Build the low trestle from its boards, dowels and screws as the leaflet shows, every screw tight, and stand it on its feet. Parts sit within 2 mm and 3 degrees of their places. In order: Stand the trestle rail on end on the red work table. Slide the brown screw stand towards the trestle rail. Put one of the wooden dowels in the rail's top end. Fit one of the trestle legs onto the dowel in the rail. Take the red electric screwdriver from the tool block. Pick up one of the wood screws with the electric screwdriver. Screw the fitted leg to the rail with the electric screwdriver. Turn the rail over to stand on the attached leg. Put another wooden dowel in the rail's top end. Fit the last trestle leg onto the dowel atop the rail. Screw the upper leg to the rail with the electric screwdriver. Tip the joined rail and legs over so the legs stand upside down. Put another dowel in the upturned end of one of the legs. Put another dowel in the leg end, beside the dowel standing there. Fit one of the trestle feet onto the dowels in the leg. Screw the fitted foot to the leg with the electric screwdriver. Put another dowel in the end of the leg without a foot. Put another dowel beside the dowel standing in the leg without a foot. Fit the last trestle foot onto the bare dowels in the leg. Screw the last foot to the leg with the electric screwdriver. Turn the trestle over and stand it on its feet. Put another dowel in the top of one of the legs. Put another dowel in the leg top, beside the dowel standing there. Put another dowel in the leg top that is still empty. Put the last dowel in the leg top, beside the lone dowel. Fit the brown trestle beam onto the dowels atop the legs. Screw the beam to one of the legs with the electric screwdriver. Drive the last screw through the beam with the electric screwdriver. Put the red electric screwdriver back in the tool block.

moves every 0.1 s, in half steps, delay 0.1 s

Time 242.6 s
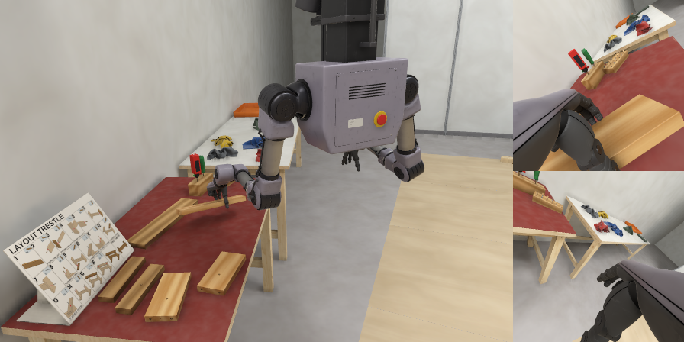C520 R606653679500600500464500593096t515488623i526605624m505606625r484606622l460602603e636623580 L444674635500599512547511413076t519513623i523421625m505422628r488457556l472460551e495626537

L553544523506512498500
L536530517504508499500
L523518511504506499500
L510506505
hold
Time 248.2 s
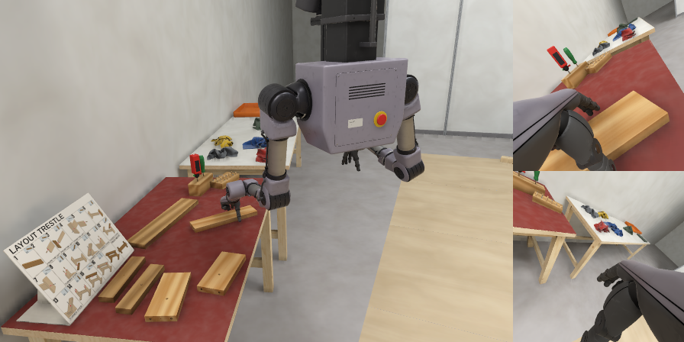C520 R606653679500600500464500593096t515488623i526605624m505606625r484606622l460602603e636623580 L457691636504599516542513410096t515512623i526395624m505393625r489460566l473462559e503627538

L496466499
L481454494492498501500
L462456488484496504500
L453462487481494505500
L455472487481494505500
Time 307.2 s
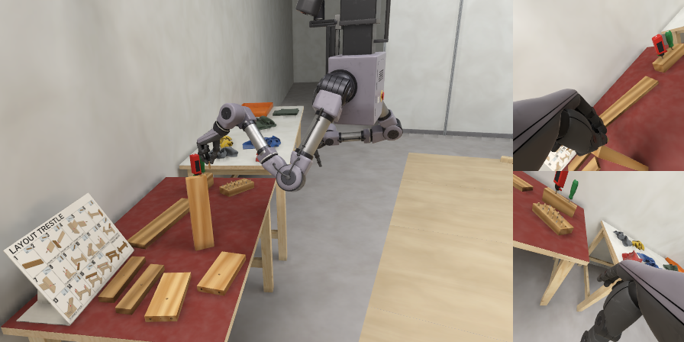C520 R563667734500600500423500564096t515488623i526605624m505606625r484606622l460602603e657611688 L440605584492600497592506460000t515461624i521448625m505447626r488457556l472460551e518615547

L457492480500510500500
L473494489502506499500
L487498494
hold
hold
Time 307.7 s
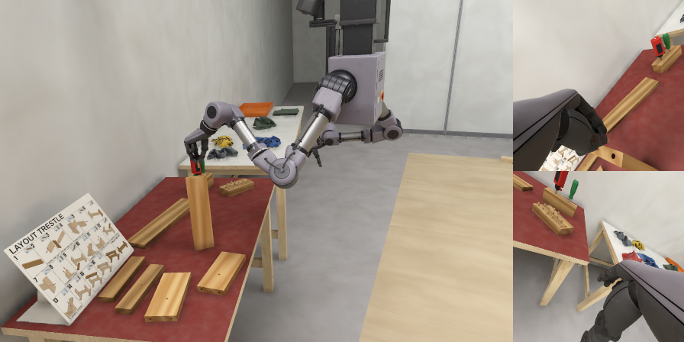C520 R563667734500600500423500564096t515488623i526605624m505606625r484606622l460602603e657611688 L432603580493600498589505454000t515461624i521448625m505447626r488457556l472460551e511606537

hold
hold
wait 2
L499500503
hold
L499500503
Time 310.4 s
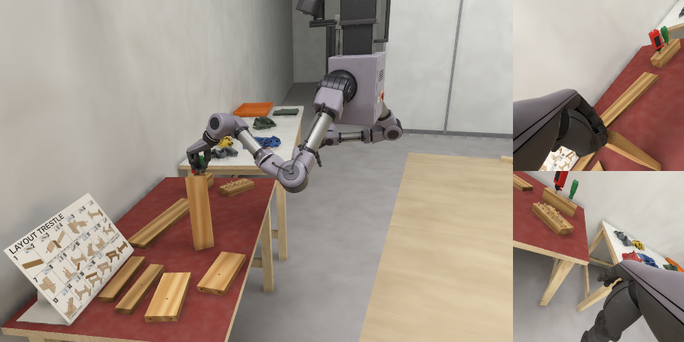C520 R563667734500600500423500564096t515488623i526605624m505606625r484606622l460602603e657611687 L433612576492600497588506453000t515461624i521448625m505447625r488457556l472460551e519606528

L498490501
hold
L500498500
Li500502500m500507496
Lt500492497l500500499
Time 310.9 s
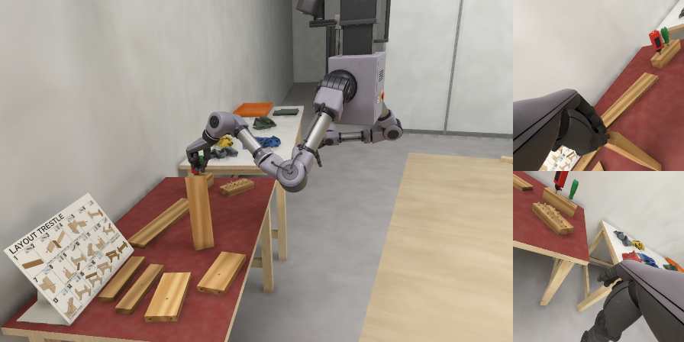C520 R563667734500600500423500564096t515488623i526605624m505606625r484606622l460602603e657611687 L433611576492600497588506453000t515461624i521448625m505447626r488457556l472460552e518606528

hold
hold
L500498500
L500496500
hold
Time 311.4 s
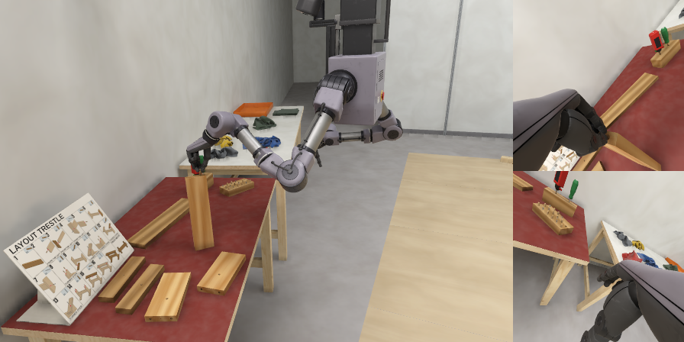C520 R563667734500600500423500564096t515488623i526605624m505606625r484606622l460602603e657611687 L433611576492600497588506453000t515461624i521448625m505447625r488457556l472460551e518606528

hold
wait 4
L501502502
L501504502
L501506502
L500506500
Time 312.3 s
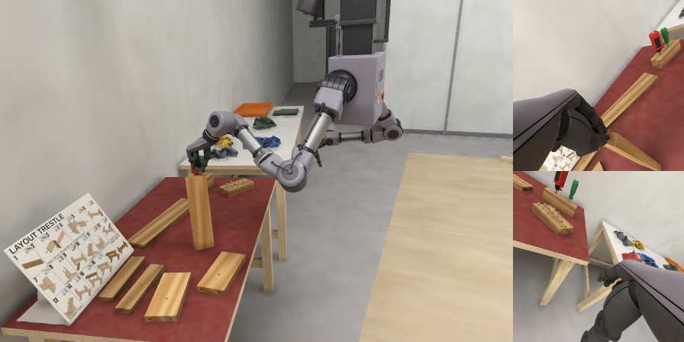C520 R563667734500600500423500564096t515488623i526605624m505606625r484606622l460602603e657611687 L433611576492600497588506453000t515461624i521448625m505447625r488457556l472460551e518606528

hold
L500504500
L500504500
L500504500
L500504500
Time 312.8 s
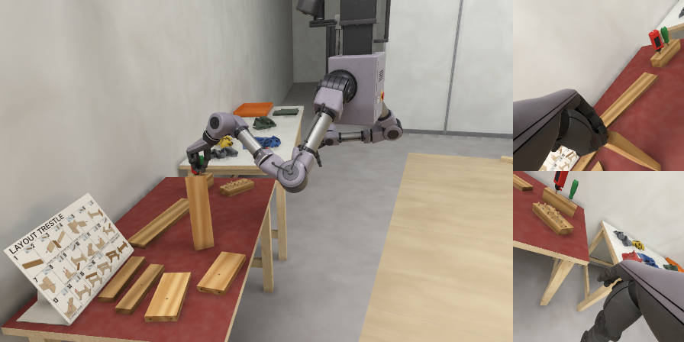C520 R563667734500600500423500564096t515488623i526605624m505606625r484606622l460602603e657611687 L433612576492600497588506453000t515461624i521448625m505447625r488457556l472460551e518606528

L500504500
L500504500
L500504500
L500504500
hold
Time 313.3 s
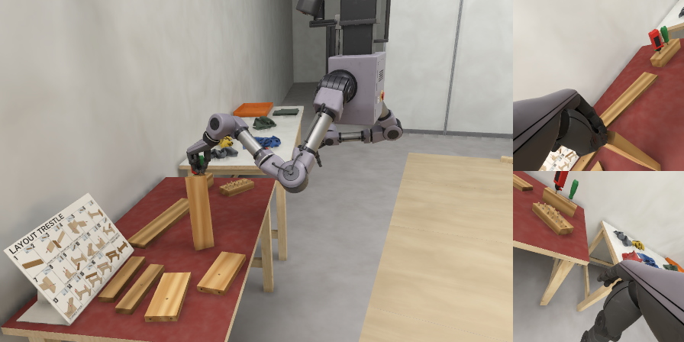C520 R563667734500600500423500564096t515488623i526605624m505606625r484606622l460602603e657611687 L433613576492600497588506453000t515461624i521448625m505447625r488457556l472460551e519607528

Li500504498m500504498r500500499
L500504500
L500502500
L500498500
L498500501
L501498502t500494498i500502499
L502496499t500495499m500504499r500500501l500500501
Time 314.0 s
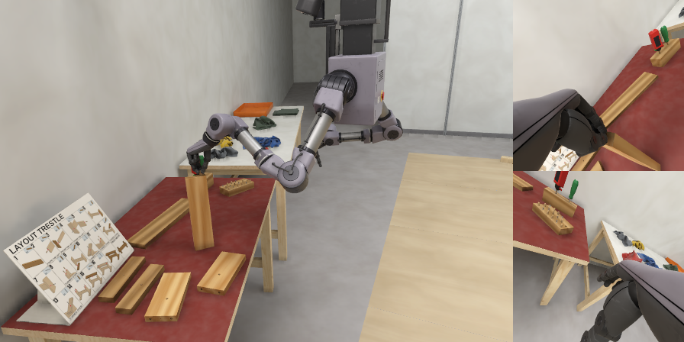C520 R563667734500600500423500564096t515488623i526605624m505606625r484606622l460602603e657611687 L433613576492600497588506453000t515460624i521448625m505447625r488457556l472460551e519607529

L502500499i500502500r500501502
Ll500501502
L501504502
L502506499
hold
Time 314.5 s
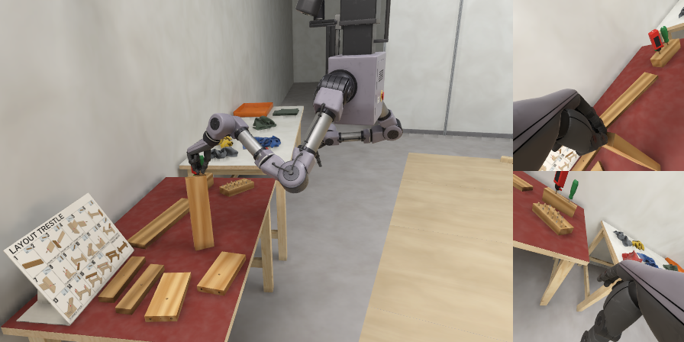C520 R563667734500600500423500564096t515488623i526605624m505606625r484606622l460602603e657611688 L433613576491600497588506453000t515461624i521448625m505447626r488458557l473461553e519607529

L500504500t500494498i500502499m500505497
L502500499t500493497m500506497l500499499
L501500497t500492497r500499499
Lt500494498m500505498
L496498499t500495499i500501500m500504498
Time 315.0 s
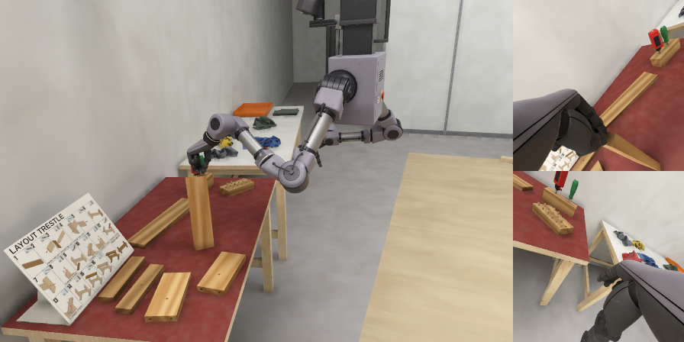C520 R563667734500600500423500564096t515488623i526605624m505606625r484606622l460602603e657611688 L434613576492600497588506453000t515461624i521448625m505447626r488457557l472460552e519606528

L494498502r500501501
L496500501l500501501
L500502500m500505498
L500504500
L500504500
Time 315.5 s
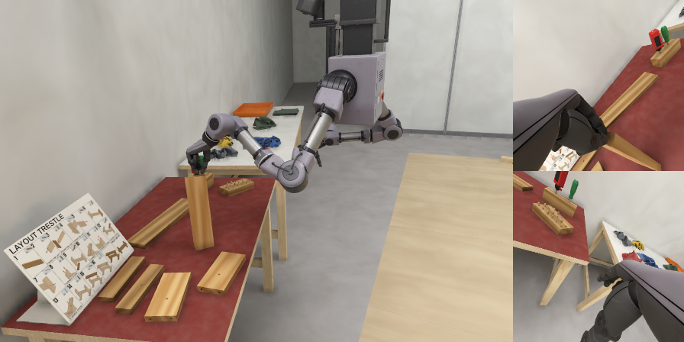C520 R563667734500600500423500564096t515488623i526605624m505606625r484606622l460602603e657611688 L433613576492600497588506453000t516461624i521448625m505447626r488458558l473461553e518606528

L500504500
L502504499t500493497i500502499m500505497
L503502501t500492497l500499499
L501500502r500499499
L499498503l500499499
L499496503t500495498i500501499m500504498
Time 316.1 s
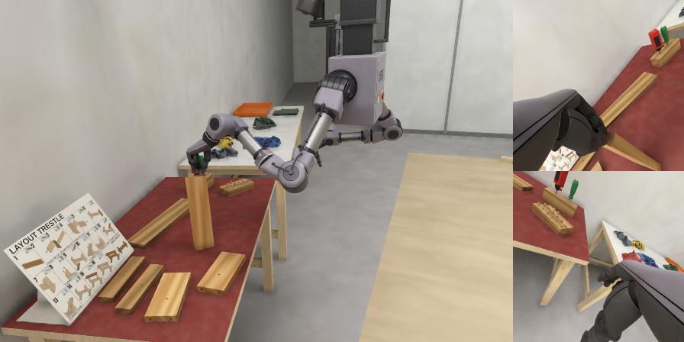C520 R563667734500600500423500564096t515488623i526605624m505606625r484606622l460602603e657611687 L433613576492600497588506453000t516461624i521448625m505447625r488458557l472460552e519607529

L501498502
L501500502r500501501l500501501
L500502500t500494499m500505498
L500504500t499495499i500501500
L500506500
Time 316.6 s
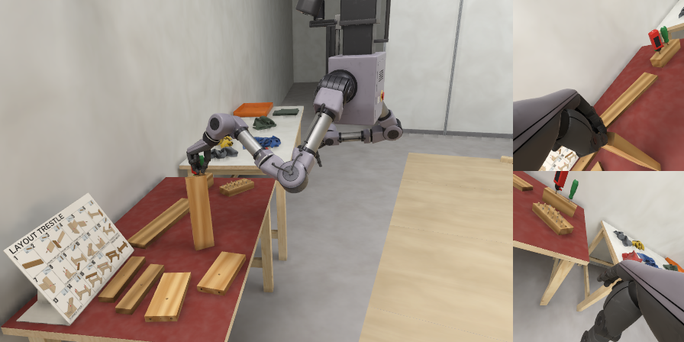C520 R563667734500600500423500564096t515488623i526605624m505606625r484606622l460602603e657611688 L433613576492600497588506453000t516461624i521448625m505447625r488458558l472461553e519607529

L500506500t499494498
Lt500493498i500502500
Li500504499l500500499
L502506499t500492497r500499499l500499499
L502504499
Lr500499499l500499499
Lr500500499
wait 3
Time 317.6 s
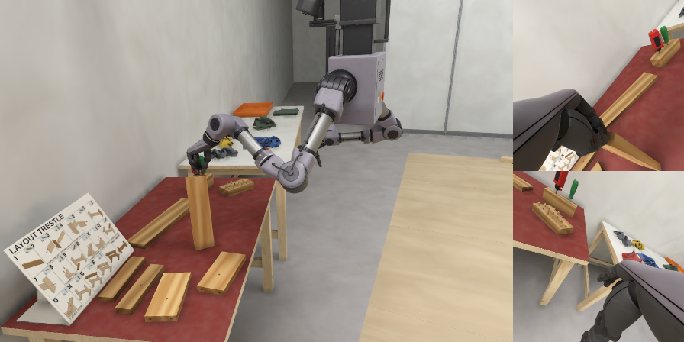C520 R563667734500600500423500564096t515488623i526605624m505606625r484606622l460602603e657611687 L433613577491600497588506453000t516461624i521449625m505448625r488457556l472460551e519607529

L499504498
L502502499
L504500499
hold
L503498497t500495498i500501499m500503498
L502500499r500500501l500501501
Li500502499
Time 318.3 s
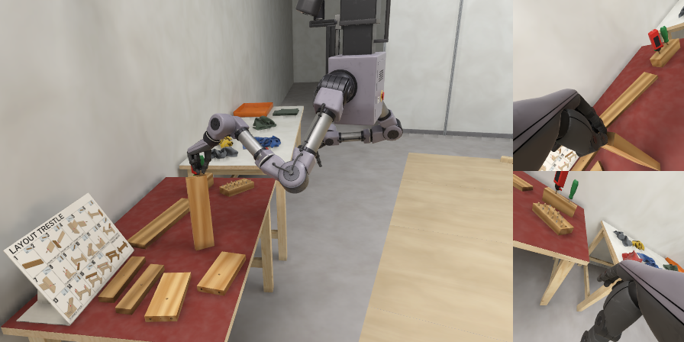C520 R563667734500600500423500564096t515488623i526605624m505606625r484606622l460602603e657611688 L434613576492600497588506453000t516461624i521448625m505447625r488457556l472460551e519607528

L499502503t500495499r500501502
L500504500
L500506500
hold
L502506499t500494498m500504498l500500501
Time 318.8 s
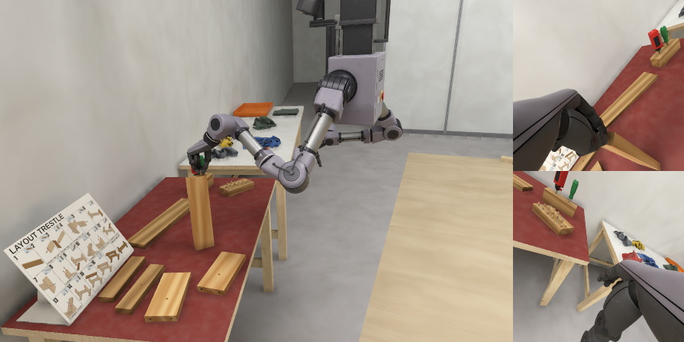C520 R563667734500600500423500564096t515488623i526605624m505606625r484606622l460602603e657611688 L434613576491600497588506453000t516461624i521448625m505447625r488458558l472460552e519607528

Lt500493498i500503499r500499499
L502504499t500492498m500505499l500500499
Lr500499498
Lm500505498l500499499
Ll500499499
hold
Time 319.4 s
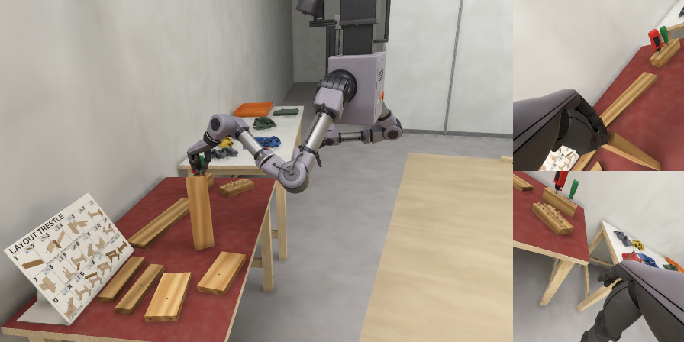C520 R563667734500600500423500564096t515488623i526605624m505606625r484606622l460602603e657611687 L434613576491600497588506453000t516460624i521448625m505447625r488457556l472460551e519607528

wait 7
L502502499
L502504499
L498504501
L495504504
L497502503
L501500502
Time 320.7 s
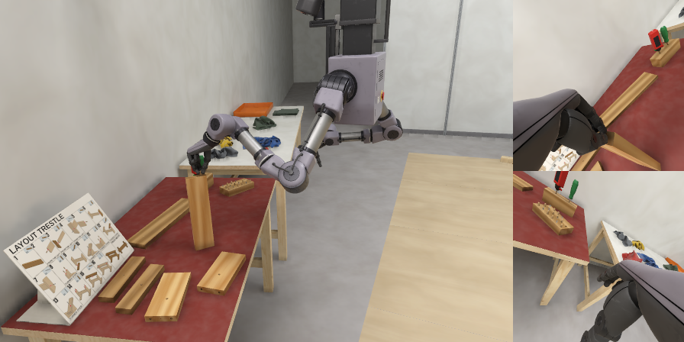C520 R563667734500600500423500564096t515488623i526605624m505606625r484606622l460602603e657611687 L433613576491600497588506453000t516461624i521448625m505447625r488457556l472460551e519607529

L504500499
L504498499
L503498497t500495498i500502499m500503498l500500501
L501500497r500501501l500501501
L500502500r500501502l500501502
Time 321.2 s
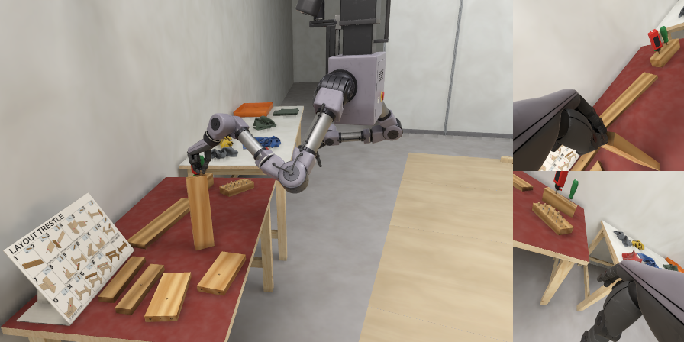C520 R563667734500600500423500564096t515488623i526605624m505606625r484606622l460602603e657611688 L434613576492600497588506453000t516461624i521448625m505447625r488457556l472460551e519607529

L500504500
L500504500
L500506500
L502506499t500494498i500503499m500504499
L502506499
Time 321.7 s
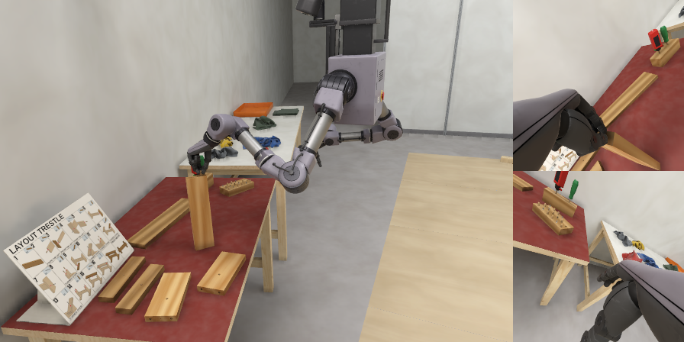C520 R563667734500600500423500564096t515488623i526605624m505606625r484606622l460602603e657611687 L434613576491600497588506453000t516461624i521448625m505447625r488458558l472460553e519607528

Lt500493498i500504499m500505499r500499499l500500499
Lm500505498
Lr500499498
L503504501l500499499
hold
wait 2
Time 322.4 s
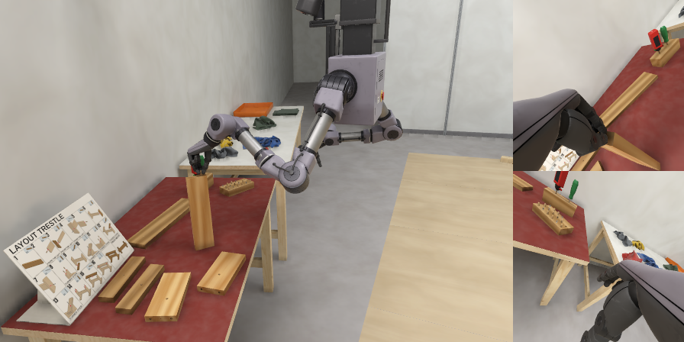C520 R563667734500600500423500564096t515488623i526605624m505606625r484606622l460602603e657611687 L434613576491600497588506453000t516461624i521449625m505448625r488457556l472460551e519607528

L502500499
hold
L502502499
L500504500t500495498i500502499m500503498r500500501
L500506500r500501501l500501501
Lt500494498m500504498
L502504499t500493498i500503499
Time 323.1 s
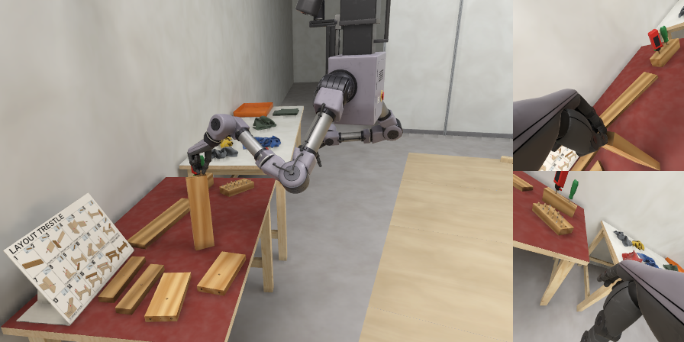C520 R563667734500600500423500564096t515488623i526605624m505606625r484606622l460602603e657611688 L434613576491600497588506453000t516461624i521448625m505447625r488457557l472460552e519607528

L501502497t500492498l500500499
Lr500499499
Lm500505498l500499499
hold
L500504500
L500506500
L502504499
L499502498
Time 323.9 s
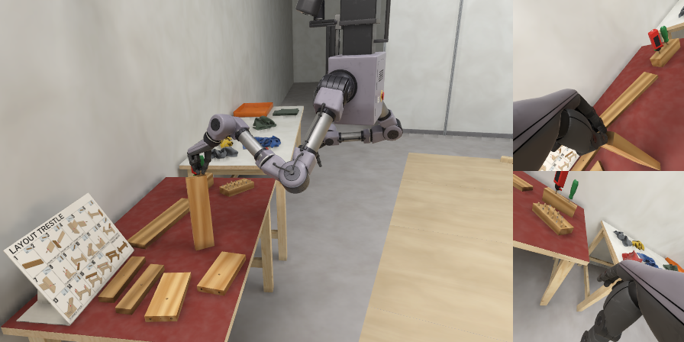C520 R563667734500600500423500564096t515488623i526605624m505606625r484606622l460602603e657611687 L434613576491600497588506453000t516460624i521448625m505447625r488457556l472460551e520606528

hold
hold
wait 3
L499500496
L497500497
hold
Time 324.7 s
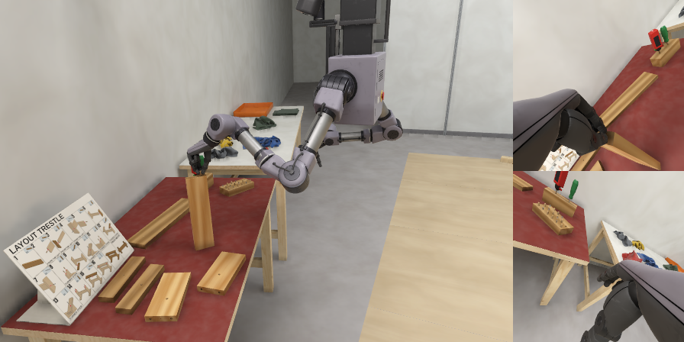C520 R563667734500600500423500564096t515488623i526605624m505606625r484606622l460602603e657611687 L434613575491600497588506453000t516460624i521448625m505447625r488457556l472460551e519606527

L496498501t500494498
Li500503499m500504498
L498502501t500495498i500502499r500501501l500501501
L500504500r500501502
Ll500501502
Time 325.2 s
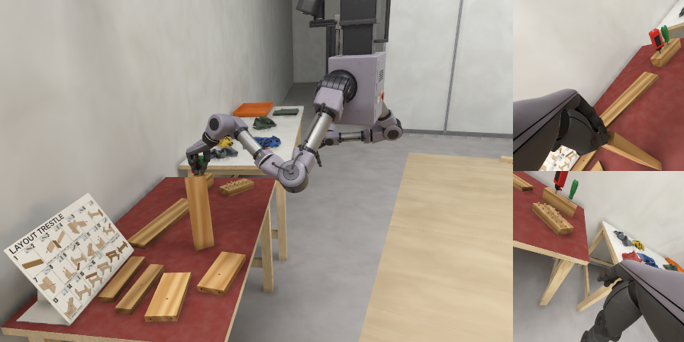C520 R563667734500600500423500564096t515488623i526605624m505606625r484606622l460602603e657611688 L433613575492600497588506453000t516461624i521448625m505447625r488457556l472460551e519606528

L502506499
Lt500494498i500503499
L500502500t500493498m500504498l500500499
L498500501t500492498r500500499l500499499
L501500502i500503499l500499499
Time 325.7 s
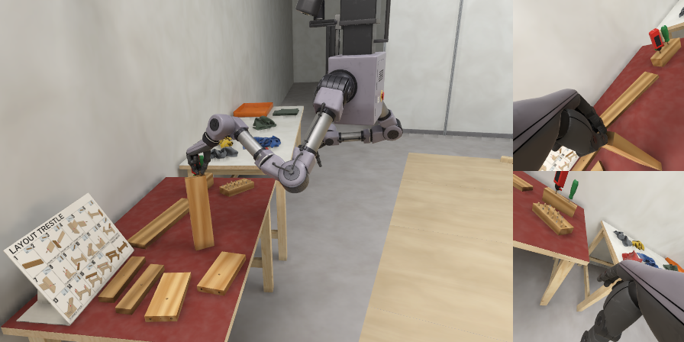C520 R563667734500600500423500564096t515488623i526605624m505606625r484606622l460602603e657611687 L433613575491600497588506453000t516461624i521448625m505447625r488458558l472461553e519606528

L501502502r500499498l500499499
L500504500t500495498i500502499r500500499
L500504500r500500501l500501500
L500506500t500494498i500503499l500501501
L498502501t500493497
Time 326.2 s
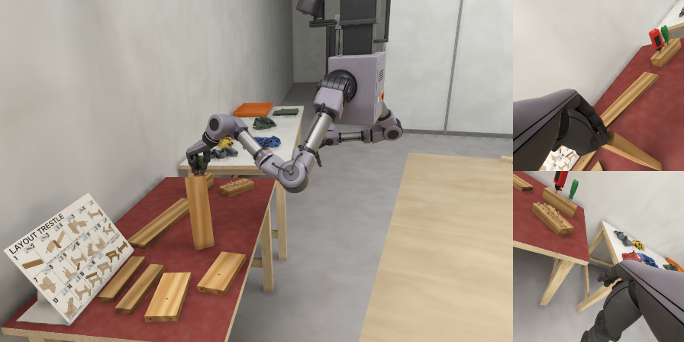C520 R563667734500600500423500564096t515488623i526605624m505606625r484606622l460602603e657611687 L433613576491600497588506453000t516461624i521448625m505447625r488458556l472460551e519606528

L498500501r500500499
L503502501l500499499
Lt500494498
L500504500t500495499i500502500m500503499
Lt500494499m500504499r500500501l500501501
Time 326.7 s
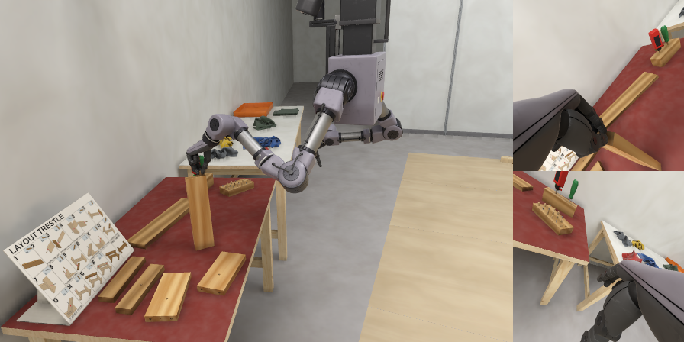C520 R563667734500600500423500564096t515488623i526605624m505606625r484606622l460602603e657611687 L433613576492600497588506453000t516461624i521449625m505447625r488458556l472460551e519607529

L500504500t500493498i500502499
L500504500t500492497i500503498m500504498
L499502503r500500499l500499499
L498502501i500503499
L499502498t500492498
